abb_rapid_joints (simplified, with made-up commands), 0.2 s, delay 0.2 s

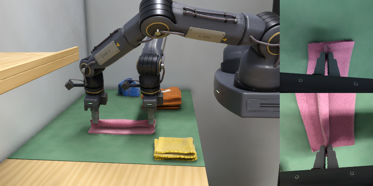R joints -19 83 31 78 112 -71 -99, 418 83 823, 0 -27 -96, 3 -96 27, 4. L joints 12 75 29 62 -44 48 25, 627 86 824, 8 -27 -96, -1 -96 27, 5. Torso joints 585. Base. Camera 336 1107 1192, 11 -96 -25, -99 -11 -2
T_ROB_R: MoveAbsJ [-19.3,82.7,30.8,78.4,112.4,-71.4,-99.1], v10, fine, tool0;
T_ROB_R: g_MoveTo 4.0;
T_ROB_L: MoveAbsJ [12.1,75.0,28.8,62.3,-44.5,48.2,25.5], v10, fine, tool0;
T_ROB_L: g_MoveTo 5.2;
Set_torso [584.6];
Set_base [0.0,0.0,0.0];

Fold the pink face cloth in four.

T_ROB_R: MoveAbsJ [-20.3,84.5,30.3,76.8,112.0,-71.4,-98.7], v40, fine, tool0;
T_ROB_R: g_MoveTo 1.2;
T_ROB_L: MoveAbsJ [12.6,75.9,28.5,62.1,-44.6,47.4,24.9], v40, fine, tool0;
T_ROB_L: g_MoveTo 7.0;
